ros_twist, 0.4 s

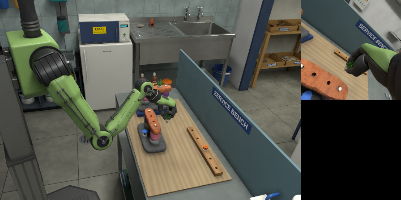R 542 -256 1049, 9 -8 -99, 96 -26 11, 6, tips 15 34 124, 24 54 125, 5 54 124, -10 43 56. Base. Camera -60 -1029 1767, 46 71 -54, 85 -52 4

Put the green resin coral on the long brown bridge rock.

twist: {linear: {x: -0.067, y: 0.173, z: 0.036}, angular: {x: 0.01, y: 0.00, z: 0.58}}
gripper: {position: 0.000}
thumb: {thumb_x: 0.000, thumb_y: 0.000, thumb_z: 0.000}
index: {index_x: 0.000, index_y: 0.000, index_z: 0.000}
middle: {middle_x: 0.000, middle_y: 0.000, middle_z: 0.000}
ring: {ring_x: 0.000, ring_y: 0.000, ring_z: 0.000}
cmd_vel: {linear: {x: 0.000, y: 0.000}, angular: {z: 0.000}}
